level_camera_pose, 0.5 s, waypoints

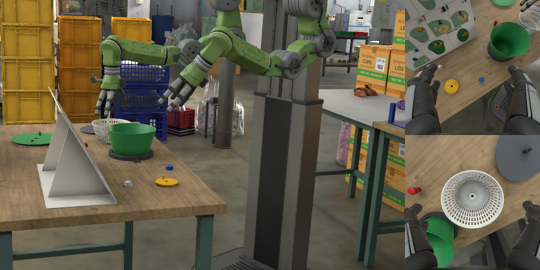R -333 453 2202, 0 100 0, 26 0 97, 126, tips 18 -93 133, 18 93 134, -18 93 134, -18 -93 134. L -83 333 1822, -57 81 11, 23 4 97, 126, tips 18 74 147, 18 -74 147, -18 -74 147, -18 74 147. Base. Camera 572, 1 23 97, 100 -5 0
R417613800500600500526500597126t500500500i500500500m500500500r500500500 L479583706443581511523504597126t500500500i500500500m500500500r500500500 B500500500

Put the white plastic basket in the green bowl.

R416623801t500510505i500486507m500486507r500514507
